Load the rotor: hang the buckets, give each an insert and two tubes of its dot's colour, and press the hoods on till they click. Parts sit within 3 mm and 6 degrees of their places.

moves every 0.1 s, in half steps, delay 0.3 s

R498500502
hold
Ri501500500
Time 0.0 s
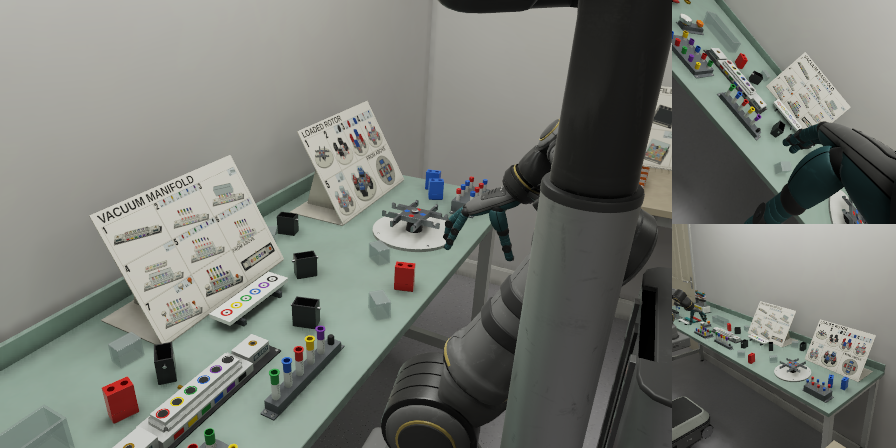C526 R555615452500600500411500546081t513490603i520589604m505590605e558566367

Rm501500500
Ri502500500m502500500
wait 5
R495496503500500498500
R490484508503500496500
R478466518508498489500
R461440531516496483500e458478506
R436418544521492476500e436470512
R403404556526488471500e417466518
R367400565529482467500e401466527
R327410571527476465500e385470536
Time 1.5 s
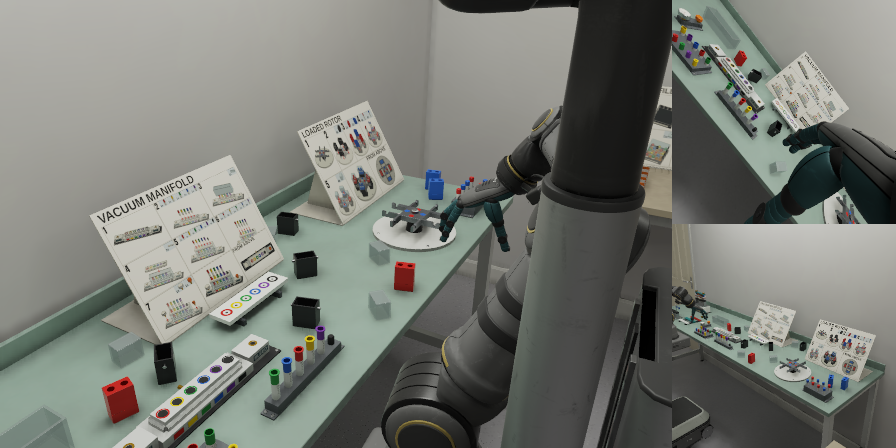C526 R553610454504600504411502545081t513490603i520589604m505590605e555564368

R285434573525468464500e372478548
R247472570519460467500
R220518562511456474500e362506570
R207568549502452482500e365524581
R206616531492450490500e374540587
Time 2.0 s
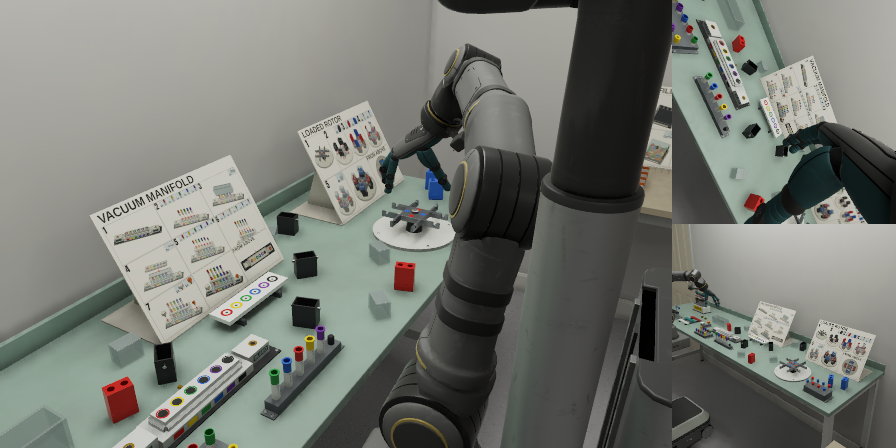C526 R526591467525594524408516535081t513490603i520589604m505590605e535558373

R219654507482450498500e386556591
R240676485474454507500e400568590
R269682464466462516500e417578587
R300676448461470521500e433580582
R334656440460476525500e449580573
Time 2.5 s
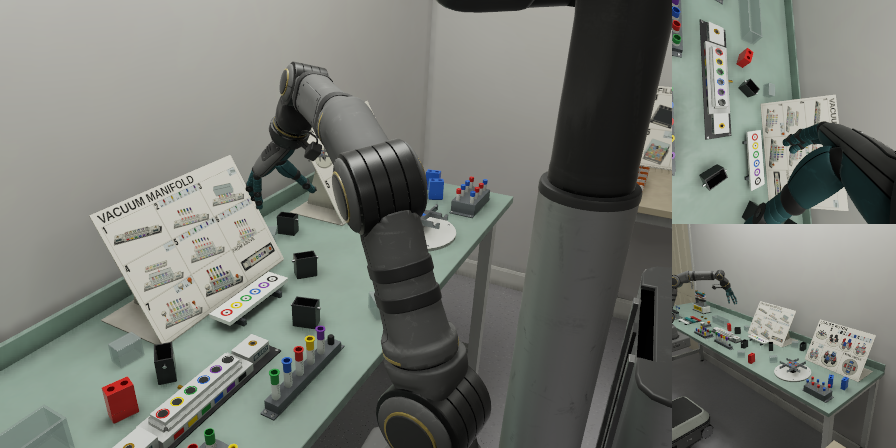C526 R469604477528590534404528503081t513490603i520589604m505590605e507563390

R365630440462482527500e463572562
R394602446466488526500e476564550
R423574458471494521500e484550540
R449548469479498514500e491536527
R471524482488500510500
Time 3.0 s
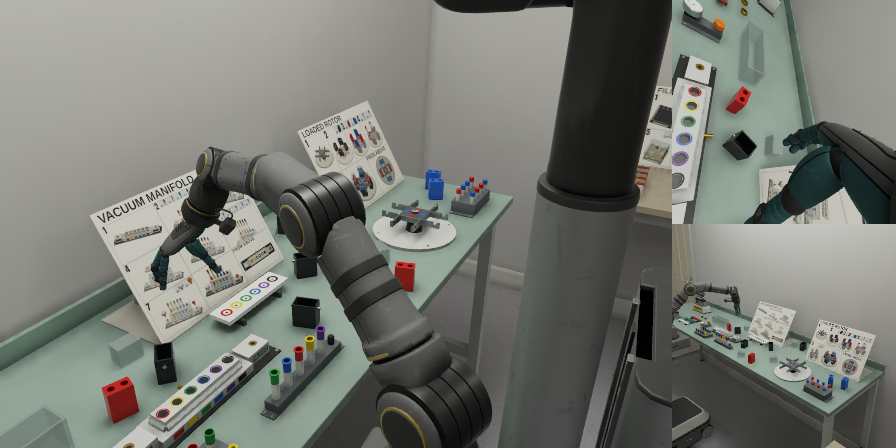C526 R428639467511598514404514476081t513490603i520589604m505590605e493579406

hold
hold
hold
hold
hold
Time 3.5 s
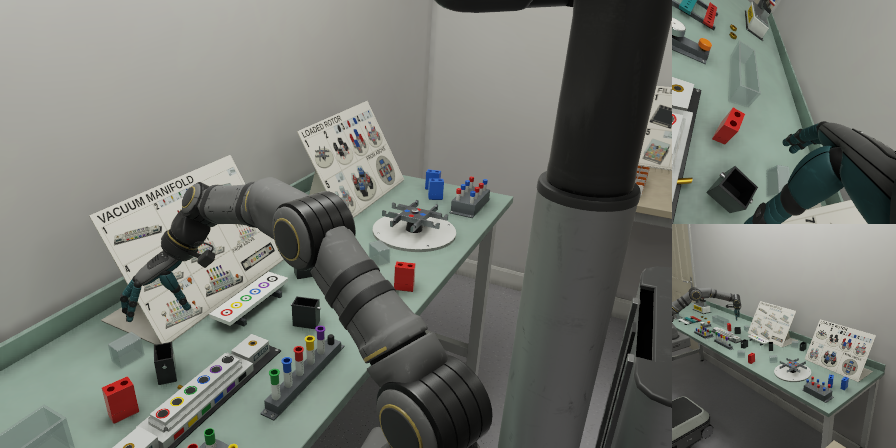C526 R416649460500600500404500473081t513490603i520589604m505590605e490586412

R502510502t500502501i500495501m500497500
R502524502500498500500t500508501i500489501m500492500
R502548502t500512501i500486501m500488500
R500562500t500511501i500489500m500488500
R500562500t500509500i500490500m500488500
R500548500t500505499i500496500m500490500
R502530500t500503498i500496500m500495500
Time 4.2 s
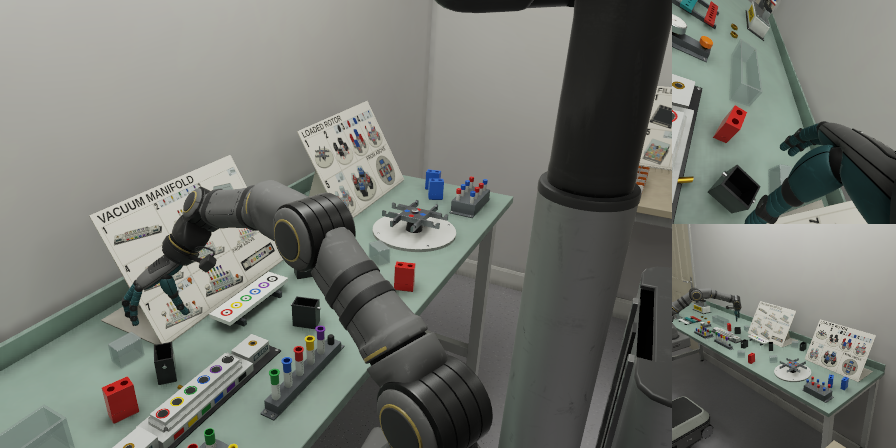C526 R416652460500600500404500473072t513495604i520578606m505582605e490587413

Rt500503500i500500499m500499500
Rt500512500i500492499m500493499
Rt500501500i500499500m500498500
Rt500502500i500498501m500498500
Ri500502500m500502500
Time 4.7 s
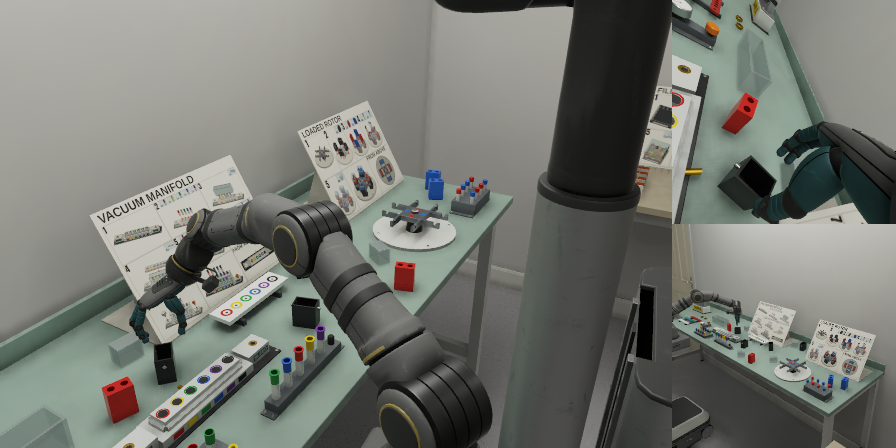C526 R416662460500600500404500472051t513506605i520569605m505569605e490590414

R498502500i500501500
R495508495
R493520495500498500500
R495534495
R496544499
R498550500
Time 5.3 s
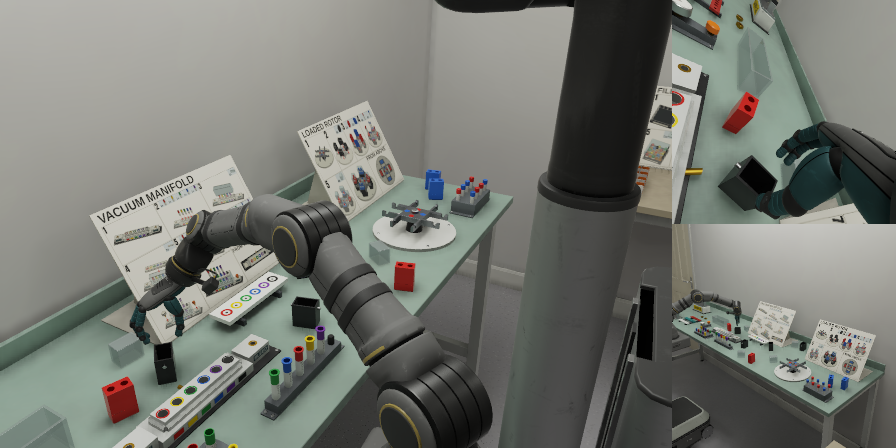C526 R416662460500600500404500472044t513511605i520567605m505568605e489590414

R500546500
R500536500
R500524500
hold
hold
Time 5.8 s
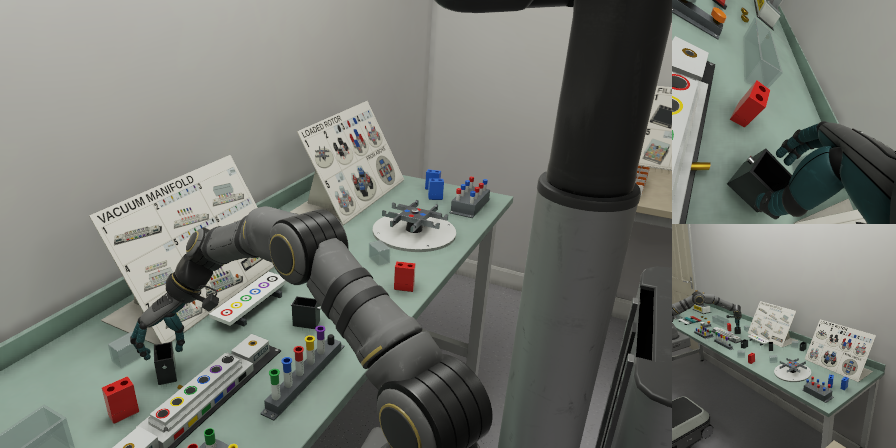C526 R415671459500600500404500471044t513511605i520567605m505568605e488594416

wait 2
Rt500505499i500494500m500495500
Rt500511499i500489500m500489500
Rt500512500i500488500m500488500
Rt500510500i500494500m500493500
Rt500502499i500499499m500500499
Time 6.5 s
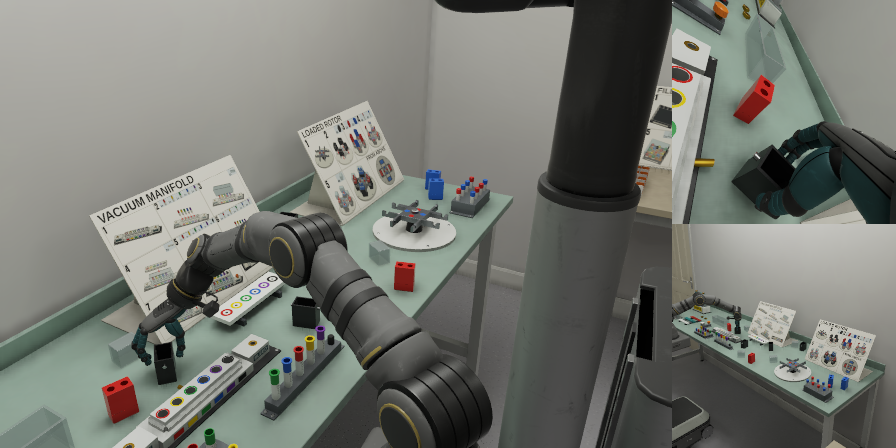C526 R415674459500600500404500471042t513512605i520566605m505567605e488595417

Rt501507498i499497498m500499498
Rt501510497i499495498m500497498
Rt501509498i499495499
R500492500t501509498m500495499
R500478500i500494499
R506452501500502500500
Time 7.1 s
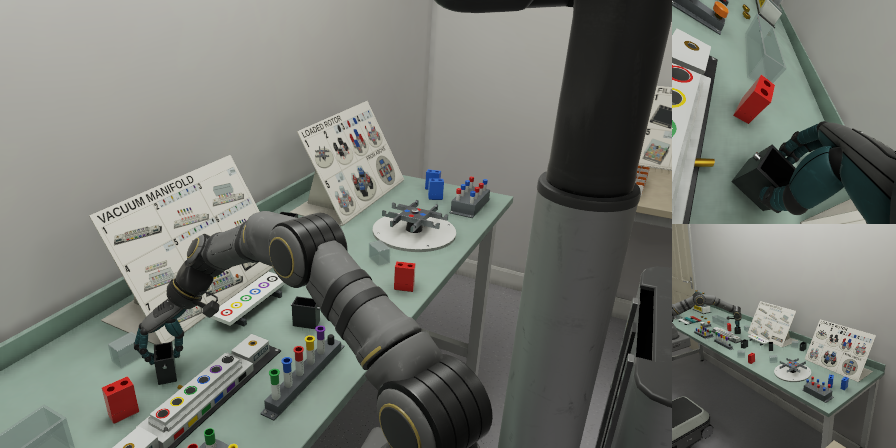C526 R415674459500600500404500471030t513517604i520560605m505560605e488595417

R512420502500504500500
R535394507500510500500
R563380511500520500500
R601392516500532500500
R630418522500540500500
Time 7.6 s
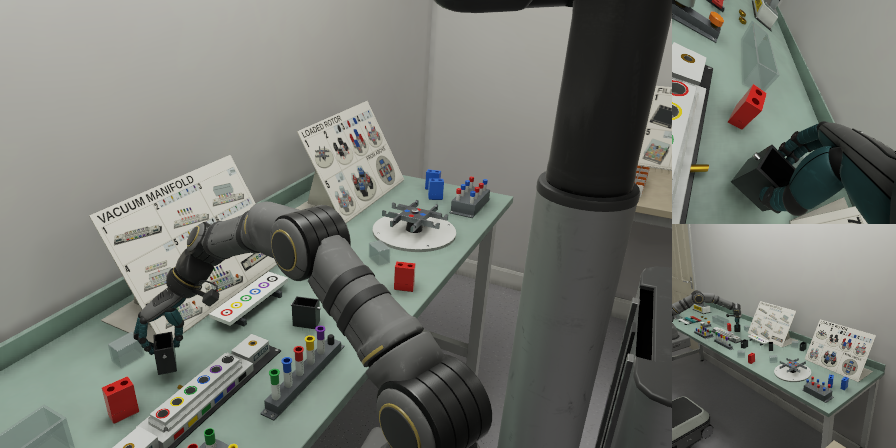C526 R416666459500600500404500473030t513517604i521559605m506560605e489592415

R652448526498548500500
R662474528498550500500
R660490528498550500500
R650498526500546498500
R622500520500538498500
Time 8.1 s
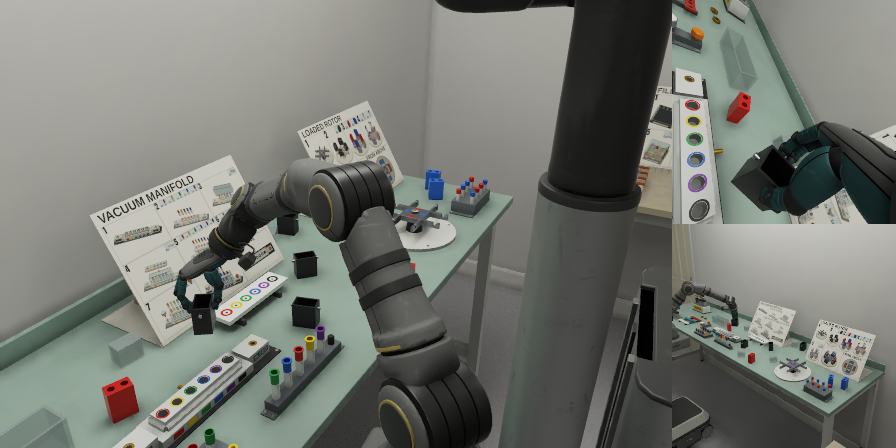C526 R439648464499600500400499497030t513517604i521559605m506560605e502573407

R589500514500528498500
R555500509498518500500
hold
hold
R502498502500500498500
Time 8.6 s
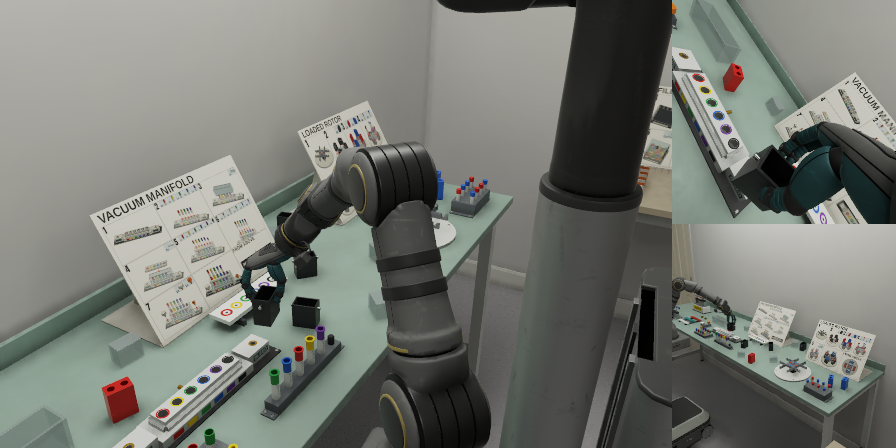C526 R465647468499600500403499525030t513517604i521559605m506560605e514565399

hold
hold
R500500500
hold
B501496500
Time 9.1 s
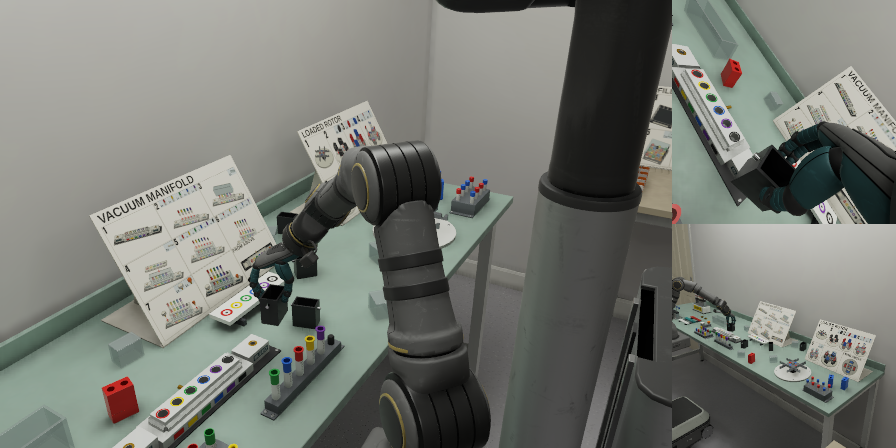C526 R467647468500600500404500527030t513517604i521559605m506560605e515564398

B501489499
B502480498
B503472498
B505465498
B506458497
B507451496
